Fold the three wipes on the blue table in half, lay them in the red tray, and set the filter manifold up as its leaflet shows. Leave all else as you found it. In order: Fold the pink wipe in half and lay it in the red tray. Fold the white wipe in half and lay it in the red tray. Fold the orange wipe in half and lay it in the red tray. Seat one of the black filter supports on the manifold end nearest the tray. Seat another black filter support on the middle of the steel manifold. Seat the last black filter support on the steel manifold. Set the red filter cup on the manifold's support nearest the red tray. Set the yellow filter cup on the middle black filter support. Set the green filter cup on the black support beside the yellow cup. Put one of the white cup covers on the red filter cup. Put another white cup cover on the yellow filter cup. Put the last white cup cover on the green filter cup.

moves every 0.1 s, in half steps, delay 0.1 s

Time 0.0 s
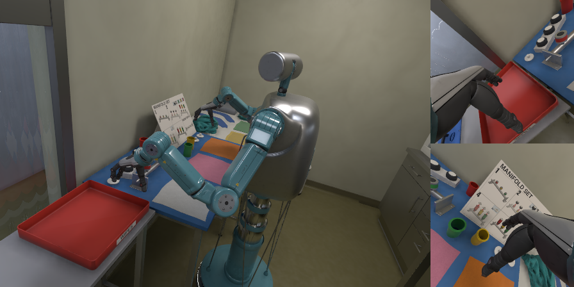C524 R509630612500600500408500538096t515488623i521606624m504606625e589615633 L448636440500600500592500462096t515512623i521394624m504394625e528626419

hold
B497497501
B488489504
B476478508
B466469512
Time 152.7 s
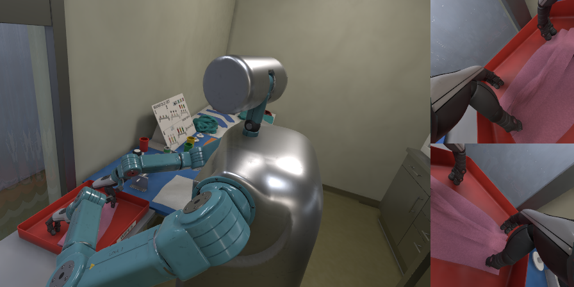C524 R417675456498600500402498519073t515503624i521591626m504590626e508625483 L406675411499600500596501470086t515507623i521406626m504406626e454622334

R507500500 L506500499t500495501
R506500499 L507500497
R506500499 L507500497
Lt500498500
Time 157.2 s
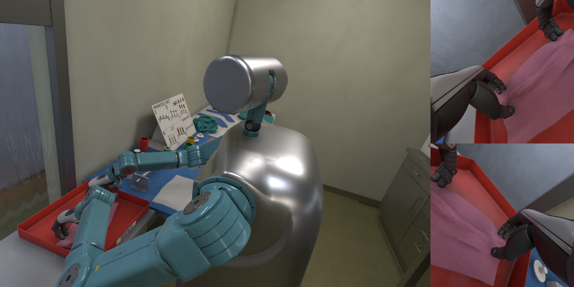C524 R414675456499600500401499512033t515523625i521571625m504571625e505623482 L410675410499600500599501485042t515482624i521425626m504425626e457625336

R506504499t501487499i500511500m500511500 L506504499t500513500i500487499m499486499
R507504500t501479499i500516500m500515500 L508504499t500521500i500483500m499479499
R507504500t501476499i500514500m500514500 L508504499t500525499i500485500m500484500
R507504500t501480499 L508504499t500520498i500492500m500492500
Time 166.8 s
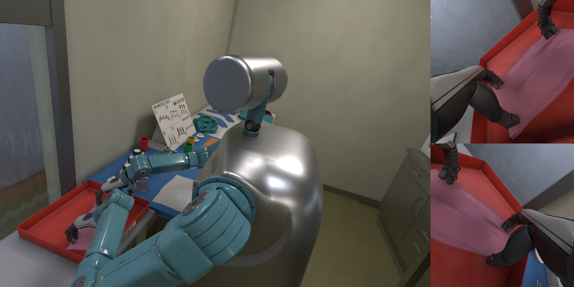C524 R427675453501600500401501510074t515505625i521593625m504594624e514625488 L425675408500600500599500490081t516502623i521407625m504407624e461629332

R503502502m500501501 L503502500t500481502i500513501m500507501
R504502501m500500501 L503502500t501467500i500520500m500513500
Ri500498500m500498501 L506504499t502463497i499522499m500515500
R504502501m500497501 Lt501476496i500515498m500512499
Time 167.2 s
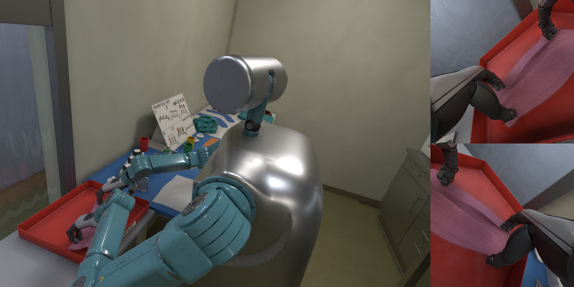C524 R428675453501600500401501510072t515505624i521589625m504594625e515626488 L426675408500600500599500489031t516471623i521429625m504420624e461629332

Ri500499500m500496500 L503504500i500510498m500512499
R504504501m500496500 L504504498t499500500m500509500e497498498
R504504501m500496500 L506502499t499505501i500502500e497496498
R504502501m500496501 Lt499505502m500503501
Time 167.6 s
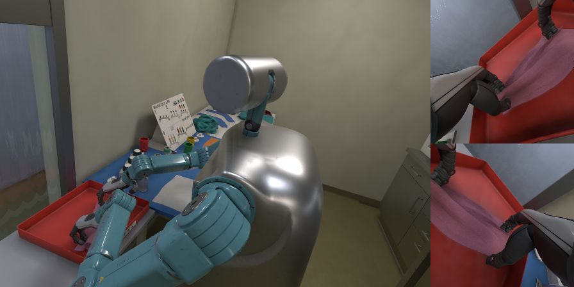C524 R429675453501600500401501510070t515505624i521589625m504591625e515626488 L426676407499600500599500489020t516468622i521435624m504430624e461629331

R504502501m500496501 L503502500t499505502i500499501m500502501
L503502500t500504502i500499501
R504504501 L504502501
Rm500498500 L503504500m500501501
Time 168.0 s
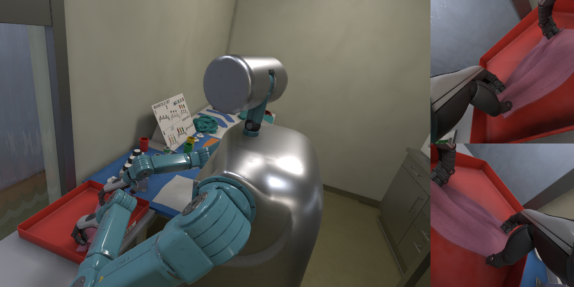C524 R429675453501600500401501510069t515505624i521589626m504589626e516626489 L427675407499600500599500489023t515471624i521434625m504431625e461629331

Lm500502500
hold
Rm500499500
hold
Lt499512501i500487501m500489501
Li500483502m500485503
Rm500500501 Li500483501m500484503
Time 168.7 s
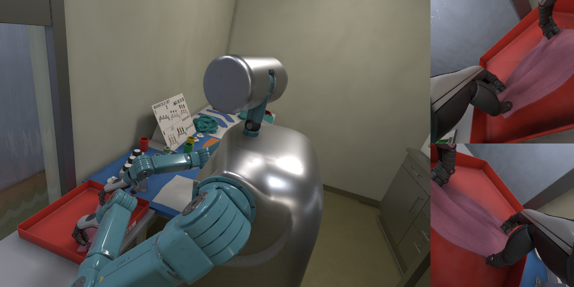C524 R430675453501600500401501510069t515505625i521589626m504588625e516626489 L427675407500600500599500489037t515477624i521425626m504426626e461629331

Rm500501500 Li500487501m500483502
Li500491500m500483501
Li500493500m500483501
Li500494500m500484500
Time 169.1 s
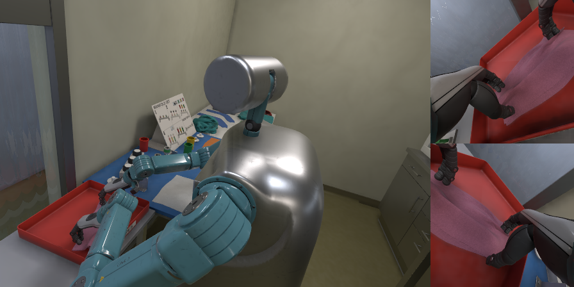C524 R430675453501600500401501510069t515505625i521589626m504589625e516626489 L427675407499600500599501489055t514482625i521412627m504412627e461629331

Li500495500m500485499
Li500496500
Li500496500
Rm500501501 Li500496500
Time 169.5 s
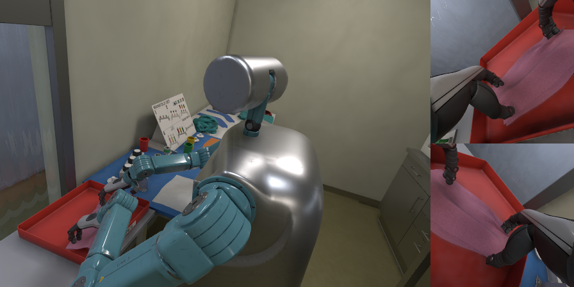C524 R430675453501600500401501510069t515505625i521589626m504589625e516626489 L427675407499600500599501489066t514482624i521405627m504397626e461629331

Li500495499
Li500494499
Li500493498
hold
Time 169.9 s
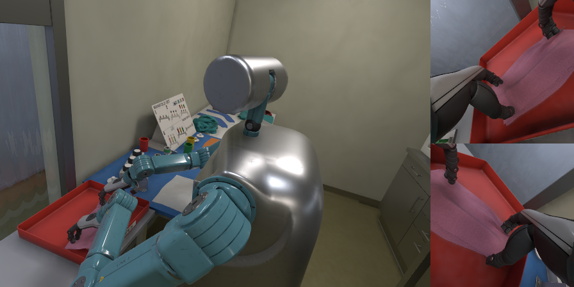C524 R430675453501600500401501510069t515505625i521589626m504589625e516626489 L427675407500600500599500489071t514482624i521398625m504395626e461629331

hold
R494504501498502499500 L493506500
R490504503m500502501 L486506502500502500500
R485502504500504497500 L479504505500504500500
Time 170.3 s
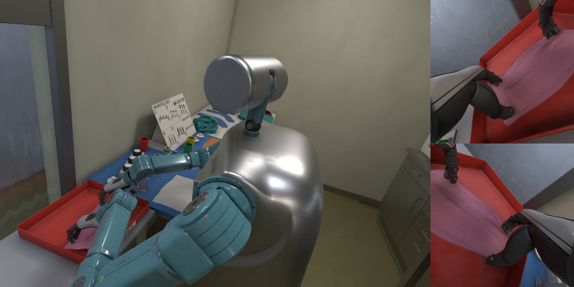C524 R429675453501600500401501511069t515505625i521589626m504588625e516626488 L426675408500600500599500488074t514484625i521395625m504395626e461629332

R482502504500506497500 L475504504500506500500
R479504505500506497500 L470506504500506500500
R479504505501506498500m499502500 L469506505500506500500
R478504507500506497500 L467504506500506500500
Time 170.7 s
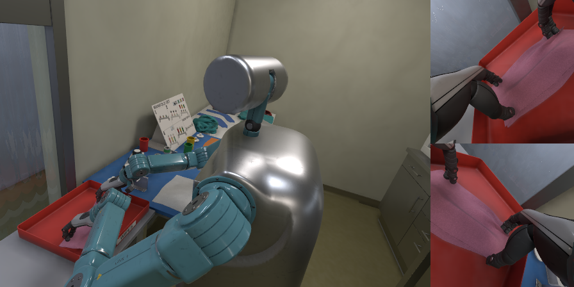C524 R425675454502600500401502515069t515505625i521589626m504589626e512625486 L421675408500600499599500485074t514484625i521395624m504395626e459627332

R475502507500506497500m500503500 L464504506501506498500
R474502506500508497500m500503500 L463506508502508501500
R474502506500508497500 L463506508502508501500
R474502506500508497500 L461504507500508500500
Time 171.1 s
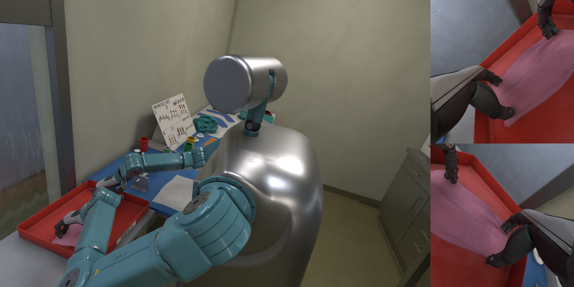C524 R421675455504600499402504520070t515505625i521589626m504590625e508625483 L414675410500600500598500480074t514485625i521395624m504395626e457625334

R473504507500508500500 L458506507500508500500
R473504507500508500500 L460506508500508500500
R474502506500508500500 L461506507500506500500
R474502506498506499500 L463506508500506500500e485484511
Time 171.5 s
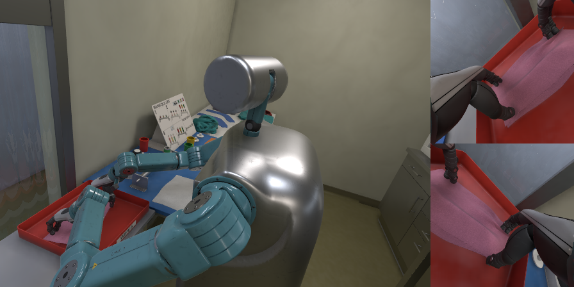C524 R415675457504600499404504526070t515505625i521589626m504590625e504623480 L405675412500600500597500474074t514484625i521395624m504396626e454622336

R475502504498506499500 L463506508500508500500
R478504504500506500500m501501501 L465506507500508500500
R478504504500506500500 L468506507501506498500
R479502505501506498500 L472506505500504500500
